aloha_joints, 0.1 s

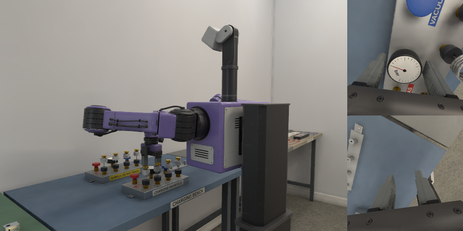R joints 135 88 58 128 57 123 45, 378 -344 181, 0 0 -100, -73 -68 0, 38. L joints 97 51 77 128 -61 -98 -155, 381 139 76, 0 0 -100, -99 -16 0, 70. Torso joints 752. Base. Camera -563 855 405, 74 -67 -6, -67 -74 0
[1.687, 0.891, 1.349, 2.229, -1.073, -1.709, -2.701, 0.75, 2.357, 1.529, 1.008, 2.226, 0.990, 2.148, 0.780, 0.41, 0.752, 0.000, 0.000, 0.000]

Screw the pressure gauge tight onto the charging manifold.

[1.774, 0.877, 1.270, 2.229, -1.059, -1.651, -2.143, 0.75, 2.360, 1.528, 1.010, 2.225, 0.990, 2.153, 0.777, 0.41, 0.750, 0.000, 0.000, 0.000]
